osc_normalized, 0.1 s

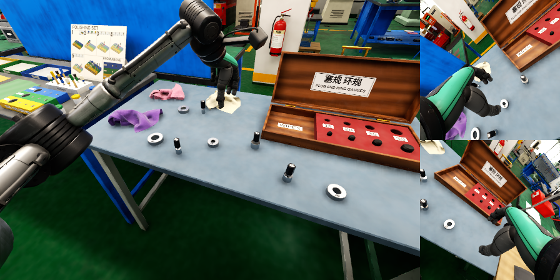R 466 -316 220, 0 0 -100, 100 -7 0, 67, tips 15 6 125, 24 88 125, 6 89 125, -10 40 66, -21 39 59. L 611 107 204, 0 0 -100, -99 17 0, 65, tips 15 -7 124, 24 -87 125, 7 -87 125, -10 -41 66, -22 -40 60. Base. Head 15 33. Camera 147 23 450, 73 22 -65, 26 -97 -4

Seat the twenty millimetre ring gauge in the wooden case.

[0.025, 0.074, -0.091, 0.000, 0.000, 0.000, -0.45, 0.000, 0.000, 0.000, 0.000, 0.000, 0.000, 0.000, 0.000, 0.000, 0.000, 0.000, 0.000, 0.000, 0.000, 0.000, 0.019, 0.039, -0.085, 0.001, 0.000, -0.022, -0.37, 0.000, 0.000, 0.000, 0.000, 0.000, 0.000, 0.000, 0.000, 0.000, 0.000, 0.000, 0.000, 0.000, 0.000, 0.000, 0.000, 0.000, 0.000, 0.000, 0.000]
